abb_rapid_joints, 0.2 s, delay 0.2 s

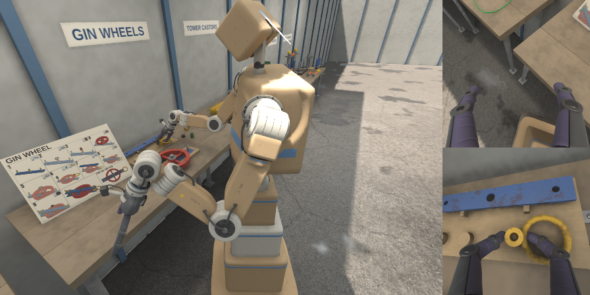R joints 31 -1 23 71 9 -64 92, 580 -407 25, 57 -9 -81, -49 -83 -26, 34, tips 0 -25 146, 0 26 147. L joints 19 17 -5 120 17 -107 100, 462 374 164, 51 19 -84, 34 -94 0, 126, tips 0 75 146, 0 -74 147. Torso joints 589. Base. Camera 120 779 678, 5 -86 -51, -100 -3 -4
T_ROB_R: MoveAbsJ [31.0,-1.4,23.0,70.8,8.9,-63.7,92.1], vmax, fine, tool0;
T_ROB_R: g_MoveTo 33.8;
T_ROB_R: Set_thumb [0.0,-24.7,146.0];
T_ROB_R: Set_index [0.0,25.6,146.8];
T_ROB_L: MoveAbsJ [18.8,17.4,-5.5,119.5,16.9,-106.9,99.8], vmax, fine, tool0;
T_ROB_L: g_MoveTo 126.1;
T_ROB_L: Set_thumb [0.0,74.6,146.0];
T_ROB_L: Set_index [0.0,-74.0,146.6];
Set_torso [589.2];
Set_base [0.0,0.0,0.0];

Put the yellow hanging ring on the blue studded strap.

T_ROB_R: g_MoveTo 14.3;
T_ROB_R: Set_thumb [0.0,-7.1,139.8];
T_ROB_R: Set_index [0.0,-0.9,136.7];
T_ROB_L: Set_index [0.0,-74.1,146.5];
Set_base [-0.2,0.0,0.0];
